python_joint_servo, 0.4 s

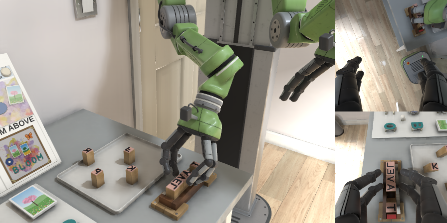R joints -47 -4 40 54 127 82 -55, 516 96 57, 57 -6 -82, -10 -99 0, 41, tips 18 -29 146, 18 28 146, -18 26 146, -18 -26 146. L joints 36 -32 53 106 125 162 143, 365 324 209, 26 -14 -96, -47 -88 0, 126, tips 18 74 147, 18 -74 147, -18 -74 147, -18 74 147. Torso joints 798. Camera 1004 335 485, -78 -44 -45, -50 87 0
right.servo_j([-0.815, -0.062, 0.691, 0.934, 2.218, 1.427, -0.964])
right.gripper.move(0.041)
right.move_thumb(0.018, -0.029, 0.146)
right.move_index(0.018, 0.028, 0.146)
right.move_middle(-0.018, 0.026, 0.146)
right.move_ring(-0.018, -0.026, 0.146)
left.servo_j([0.630, -0.566, 0.927, 1.846, 2.177, 2.828, 2.488])
left.gripper.move(0.126)
left.move_thumb(0.018, 0.074, 0.147)
left.move_index(0.018, -0.074, 0.147)
left.move_middle(-0.018, -0.074, 0.147)
left.move_ring(-0.018, 0.074, 0.147)
torso.move(0.798)

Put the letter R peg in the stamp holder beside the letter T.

right.servo_j([-0.816, -0.065, 0.697, 0.938, 2.216, 1.434, -0.969])
right.gripper.move(0.039)
right.move_thumb(0.018, -0.028, 0.146)
right.move_index(0.018, 0.028, 0.147)
right.move_middle(-0.018, 0.027, 0.146)
right.move_ring(-0.018, -0.028, 0.147)
left.servo_j([0.630, -0.566, 0.927, 1.846, 2.178, 2.828, 2.488])
